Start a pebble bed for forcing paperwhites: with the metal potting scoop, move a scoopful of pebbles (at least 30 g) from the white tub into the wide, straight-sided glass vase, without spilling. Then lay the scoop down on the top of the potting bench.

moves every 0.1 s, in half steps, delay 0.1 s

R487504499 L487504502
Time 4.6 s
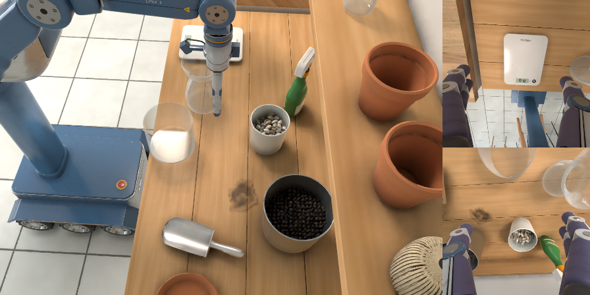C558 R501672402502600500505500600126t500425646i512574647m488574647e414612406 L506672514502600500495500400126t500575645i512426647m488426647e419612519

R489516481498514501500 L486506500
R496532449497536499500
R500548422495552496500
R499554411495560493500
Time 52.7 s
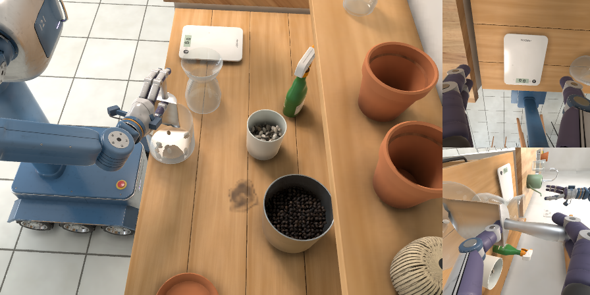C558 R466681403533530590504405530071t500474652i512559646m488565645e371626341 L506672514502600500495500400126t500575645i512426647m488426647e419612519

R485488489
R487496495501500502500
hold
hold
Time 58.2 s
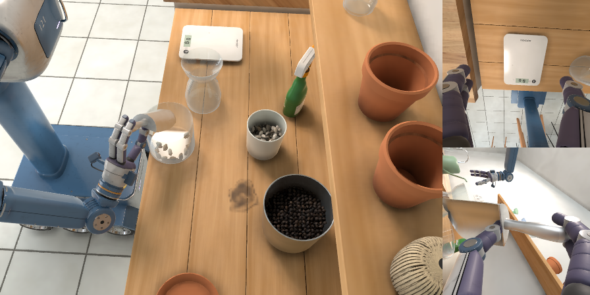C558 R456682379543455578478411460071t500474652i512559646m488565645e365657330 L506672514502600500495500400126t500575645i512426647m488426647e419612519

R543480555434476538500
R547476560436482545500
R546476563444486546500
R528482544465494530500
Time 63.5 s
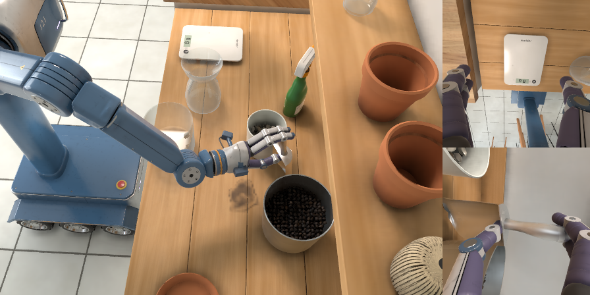C558 R539695370595513528510401513071t500474652i512559646m488565645e417636371 L506672514502600500495500400126t500575645i512426647m488426647e419612519

R469498487
R464494483500500500500
R459496480
R455498473501498502500
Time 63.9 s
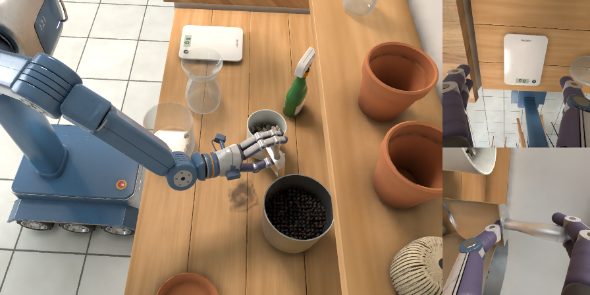C558 R533695367595514528511402513071t500474652i512559646m488565645e414633368 L506672514502600500495500400126t500575645i512426647m488426647e419612519

R451498468504498502500
R448496463504498502500
R444496458504498502500
R443498460504498502500
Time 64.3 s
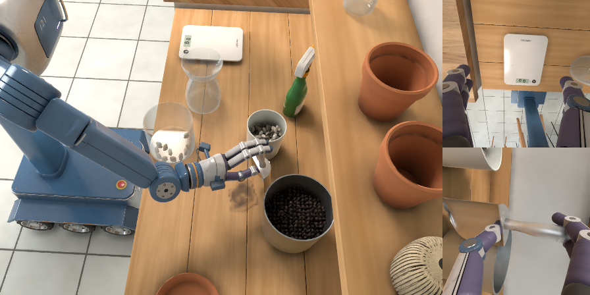C558 R524695361594515530512401511071t500474652i512559646m488565645e406632359 L506672514502600500495500400126t500575645i512426647m488426647e419612519

R441498461
R440496463503498501500
R441496468
R443496471
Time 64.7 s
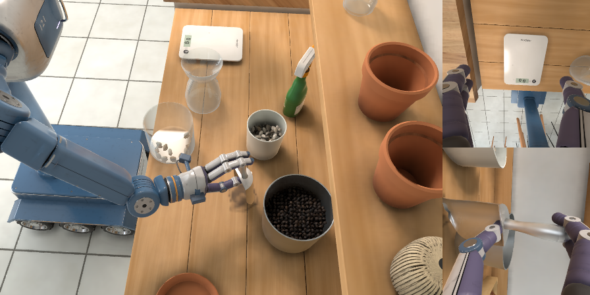C558 R512695354594515532513401509071t500474652i512559646m488565645e394633348 L506672514502600500495500400126t500575645i512426647m488426647e419612519

R451496475498498501500
R463494482
R478494489
hold
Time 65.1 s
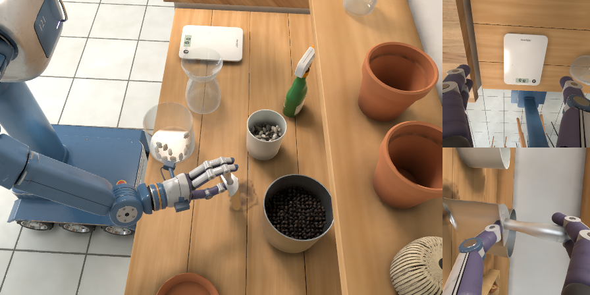C558 R505695350593515533513401510071t500474652i512559646m488565645e383636340 L506672514502600500495500400126t500575645i512426647m488426647e419612519

hold
hold
R489496495
hold
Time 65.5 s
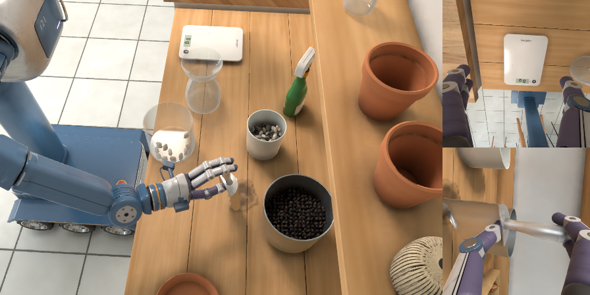C558 R505695350593515533513401510071t500474652i512559646m488565645e382636340 L506672514502600500495500400126t500575645i512426647m488426647e419612519

R491498494
R492500496
R492502496
R489502495
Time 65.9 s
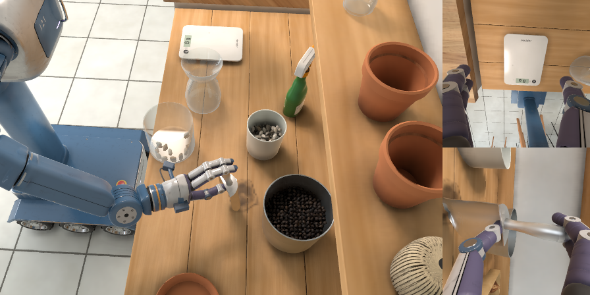C558 R505696350593515533513401510071t500474652i512559646m488565645e382636340 L506672514502600500495500400126t500575645i512426647m488426647e419612519

R489502495
hold
hold
hold
R512488511501500494500
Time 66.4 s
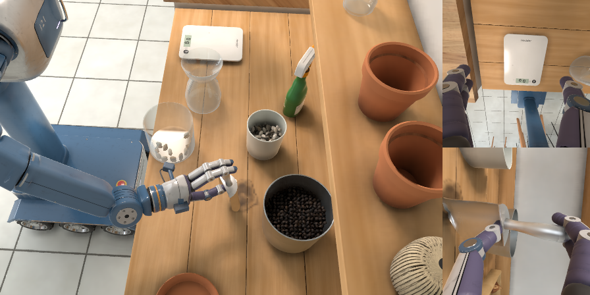C558 R505697350593515533513401510071t500474652i512559646m488565645e383637340 L506672514502600500495500400126t500575645i512426647m488426647e419612519

R534480528504498488500
R550482541503500486500
R557486543503504486500
R562492544501508484500
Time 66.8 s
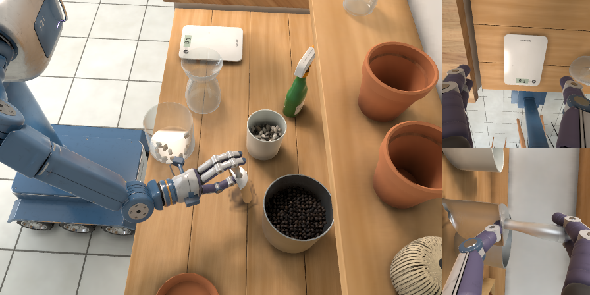C558 R512694355593508535506400508071t500474652i512559646m488565645e394634348 L506672514502600500495500400126t500575645i512426647m488426647e419612519

R560500541500510486500
R552506537501510487500
R540512526500510490500
R526518513501508494500
